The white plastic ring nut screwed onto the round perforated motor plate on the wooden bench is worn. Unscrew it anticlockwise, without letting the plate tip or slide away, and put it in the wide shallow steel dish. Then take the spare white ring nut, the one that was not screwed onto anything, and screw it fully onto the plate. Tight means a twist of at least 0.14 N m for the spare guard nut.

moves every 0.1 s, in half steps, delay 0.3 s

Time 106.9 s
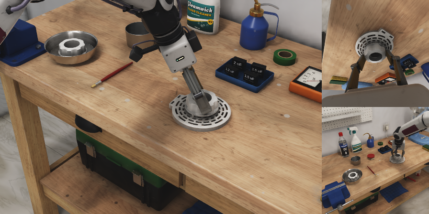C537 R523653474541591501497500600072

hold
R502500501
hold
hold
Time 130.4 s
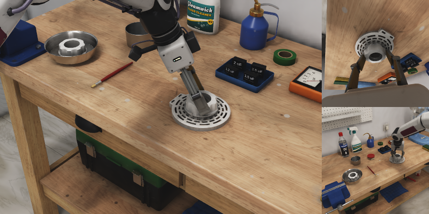C537 R523654475542591503492500600073

hold
hold
hold
hold
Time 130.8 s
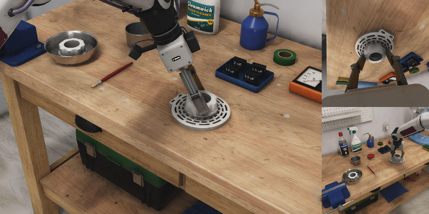C537 R523654475542591502493501600073

R500500500500500500518
hold
hold
hold
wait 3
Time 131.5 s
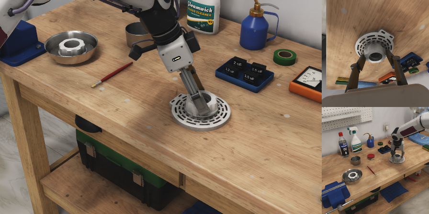C537 R523654475542591502493501600082

R500492500500496500500
R498480499502492501529
R496458495501482503500
R492436489501472503500
R483416477499464502500
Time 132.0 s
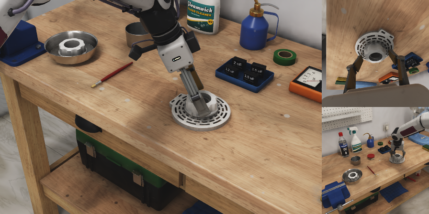C537 R523654475542591503492501600095

R469404461499462502500
R457408449499462502500
R453422445499462502500
R458444452499466502500
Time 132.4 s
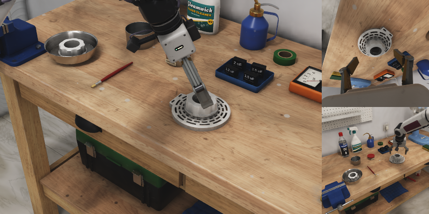C537 R521642472540591510475500597120

R470462463499474502500
R482478479499484502500
R491490491
hold
